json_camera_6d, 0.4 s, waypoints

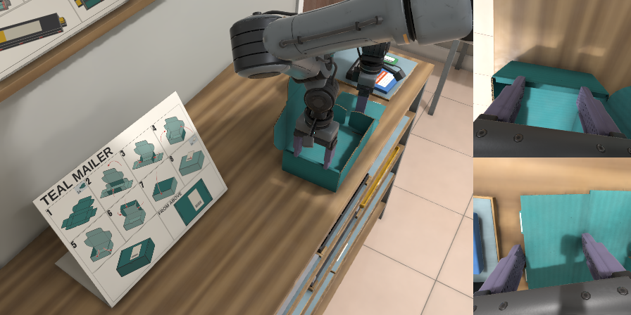R 389 -170 1557, -2 73 68, -33 64 -69, 81. L 196 -2 1294, 1 69 72, -85 -38 38, 74. Base. Camera 1872, -1 -69 -72
{"right": {"position": [0.389, -0.170, 1.557], "rotation": [0.942, 0.240, -0.235, -0.335, 0.638, -0.694], "gripper": 0.081}, "left": {"position": [0.196, -0.002, 1.294], "rotation": [-0.532, 0.614, -0.583, -0.846, -0.377, 0.376], "gripper": 0.074}, "base": [0.000, 0.000, 0.000]}

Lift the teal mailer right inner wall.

{"right": {"position": [0.389, -0.170, 1.547], "rotation": [0.902, 0.425, -0.071, -0.327, 0.567, -0.756], "gripper": 0.080}, "left": {"position": [0.195, 0.002, 1.298], "rotation": [-0.531, 0.616, -0.582, -0.848, -0.374, 0.376], "gripper": 0.074}, "base": [0.000, 0.000, 0.000]}
